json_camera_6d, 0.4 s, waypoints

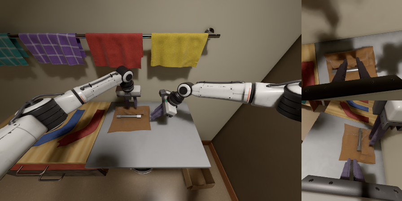R 14 94 602, -55 55 63, 0 -76 65, 11. L -121 33 668, 0 59 81, 100 -1 1, 35. Base. Head 0 42. Camera 1300, 0 -74 -67
{"right": {"position": [0.014, 0.094, 0.602], "rotation": [-0.838, -0.354, -0.415, -0.003, -0.758, 0.653], "gripper": 0.011}, "left": {"position": [-0.121, 0.033, 0.668], "rotation": [-0.013, -0.806, 0.592, 1.000, -0.008, 0.011], "gripper": 0.035}, "base": [0.000, 0.000, 0.000], "head": [0.002, 0.733]}

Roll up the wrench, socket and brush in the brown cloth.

{"right": {"position": [0.014, 0.094, 0.602], "rotation": [-0.838, -0.354, -0.415, -0.003, -0.758, 0.653], "gripper": 0.011}, "left": {"position": [-0.113, 0.059, 0.687], "rotation": [-0.008, -0.766, 0.643, 1.000, -0.003, 0.008], "gripper": 0.035}, "base": [0.000, 0.000, 0.000], "head": [0.001, 0.733]}
